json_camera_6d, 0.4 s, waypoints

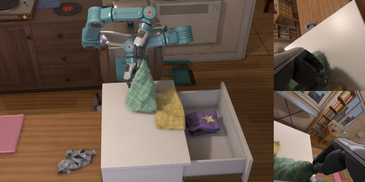R 18 -174 1912, -3 81 59, -54 48 -69, 0, tips 14 38 125, 22 51 126, 5 50 126. L 5 -38 2061, 57 63 52, 62 -75 22, 26, tips 15 -26 124, 21 -67 125, 5 -67 125. Base. Camera 1600, -2 -76 -65
{"right": {"position": [0.018, -0.174, 1.912], "rotation": [0.843, 0.336, -0.419, -0.536, 0.484, -0.691], "gripper": 0.000, "thumb": [0.014, 0.038, 0.125], "index": [0.022, 0.051, 0.126], "middle": [0.005, 0.050, 0.126]}, "left": {"position": [0.005, -0.038, 2.061], "rotation": [-0.532, -0.196, 0.824, 0.624, -0.748, 0.225], "gripper": 0.026, "thumb": [0.015, -0.026, 0.124], "index": [0.021, -0.067, 0.125], "middle": [0.005, -0.067, 0.125]}, "base": [0.000, 0.000, 0.000]}

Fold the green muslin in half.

{"right": {"position": [0.018, -0.174, 1.912], "rotation": [0.843, 0.336, -0.419, -0.536, 0.484, -0.691], "gripper": 0.000, "thumb": [0.015, 0.048, 0.123], "index": [0.021, 0.045, 0.124], "middle": [0.005, 0.047, 0.124]}, "left": {"position": [0.005, -0.039, 2.061], "rotation": [-0.532, -0.196, 0.824, 0.624, -0.748, 0.225], "gripper": 0.014, "thumb": [0.015, -0.033, 0.124], "index": [0.021, -0.060, 0.125], "middle": [0.004, -0.060, 0.126]}, "base": [0.000, 0.000, 0.000]}
